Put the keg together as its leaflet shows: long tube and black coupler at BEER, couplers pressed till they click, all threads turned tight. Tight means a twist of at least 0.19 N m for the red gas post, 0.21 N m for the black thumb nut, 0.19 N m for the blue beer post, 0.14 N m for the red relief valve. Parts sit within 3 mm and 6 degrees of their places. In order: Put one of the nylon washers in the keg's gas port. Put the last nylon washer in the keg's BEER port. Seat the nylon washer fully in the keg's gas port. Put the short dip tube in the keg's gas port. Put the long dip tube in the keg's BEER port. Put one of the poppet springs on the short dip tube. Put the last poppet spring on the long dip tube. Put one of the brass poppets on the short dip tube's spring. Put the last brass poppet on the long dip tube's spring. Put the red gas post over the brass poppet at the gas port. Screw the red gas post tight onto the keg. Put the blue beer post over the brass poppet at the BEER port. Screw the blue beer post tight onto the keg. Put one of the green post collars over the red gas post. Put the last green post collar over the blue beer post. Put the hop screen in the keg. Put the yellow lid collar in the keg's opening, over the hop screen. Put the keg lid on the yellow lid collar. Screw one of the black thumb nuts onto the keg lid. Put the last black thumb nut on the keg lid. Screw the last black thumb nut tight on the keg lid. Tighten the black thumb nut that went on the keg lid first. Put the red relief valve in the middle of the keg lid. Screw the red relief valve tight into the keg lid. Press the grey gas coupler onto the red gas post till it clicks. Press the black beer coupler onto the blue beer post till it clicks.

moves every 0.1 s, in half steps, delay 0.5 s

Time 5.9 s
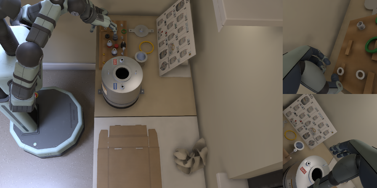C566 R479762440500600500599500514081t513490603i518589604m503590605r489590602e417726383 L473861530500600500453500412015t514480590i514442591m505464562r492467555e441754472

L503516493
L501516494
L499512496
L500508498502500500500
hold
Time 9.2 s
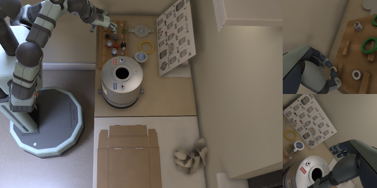C566 R479762440500600500599500514081t513490603i518589604m503590605r489590602e417726383 L473861529499600500453500412005t515474591i515451591m505463554r491465549e442755472

L517452435498558500500
L520448430498564500500
L520448430498568498500
L518448431498572498500
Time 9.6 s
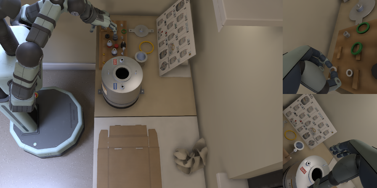C566 R479762440500600500599500514081t513490603i518589604m503590605r489590602e417725383 L476855520500600501434500425005t515474591i515451591m505463554r491465549e437747470

L519450433500572500500
L519450435500572500500
L517452435498572500500
L518452437498572500500e491494518
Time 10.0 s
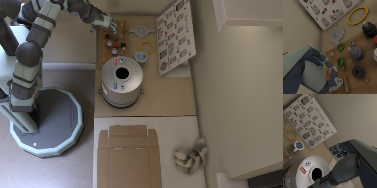C566 R479762440500600500599500514081t513490603i518589604m503590605r489590602e417726383 L480845508500600500410500457005t515474591i515451591m505463554r491465549e430740470

L518452437500570500500
L518452437500570500500
L517454435498570500500
L519454435498570500500
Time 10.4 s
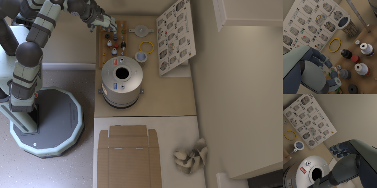C566 R479762440500600500599500514081t513490603i518589604m503590605r489590602e417726383 L484835494500600501400500509005t515474591i515451591m505463554r491465549e422734474

L519456433498570500500
L520456428498570500500
L521458424500570500500
L523462422500570500500
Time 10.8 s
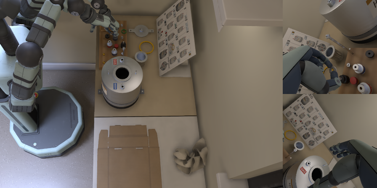C566 R479762440500600500599500514081t513490603i518589604m503590605r489590602e417726383 L489823478500600500423500564005t515474591i515451591m505463554r491465549e421733479

L523470414498572502500
L526478407500570502500t500495498i501503500r500499499
L526490409500562498500
L524500417500552498500e563608479
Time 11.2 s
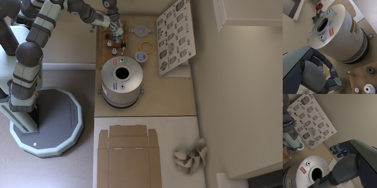C566 R479762440500600500599500514081t513490603i518589604m503590605r489590602e417725383 L494814463500600500467500594005t515474591i515451591m505463554r491465549e427739482

L515510444500530498500e536568474
L504518469498510500500e517534482
L497514486
hold
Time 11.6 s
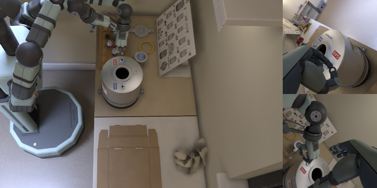C566 R479762440500600500599500514081t513490603i518589604m503590605r489590602e417725383 L500809444500600500517500598004t515474591i516452592m505463554r491465548e443758483

hold
hold
hold
hold
